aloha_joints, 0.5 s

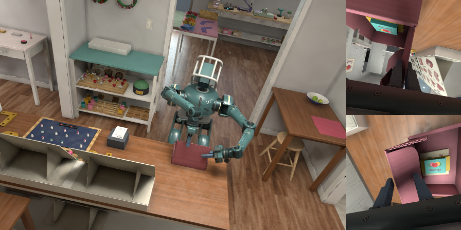R joints 124 5 -111 52 -65 84 -48, 604 -44 202, 32 2 -95, -95 -1 -32, 42. L joints 97 29 -96 53 -20 70 -79, 607 71 136, -2 -91 -42, 100 -2 0, 8. Torso joints 242. Base. Camera 1743 -128 1233, -80 -3 -59, -15 98 16
[1.699, 0.506, -1.679, 0.924, -0.357, 1.227, -1.370, 0.07, 2.161, 0.087, -1.938, 0.904, -1.135, 1.469, -0.839, 0.38, 0.242, 0.000, 0.000, 0.000]

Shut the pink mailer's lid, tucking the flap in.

[1.700, 0.511, -1.679, 0.931, -0.358, 1.227, -1.370, 0.43, 2.149, 0.055, -1.919, 0.817, -1.089, 1.567, -0.881, 0.45, 0.242, 0.000, 0.000, 0.000]
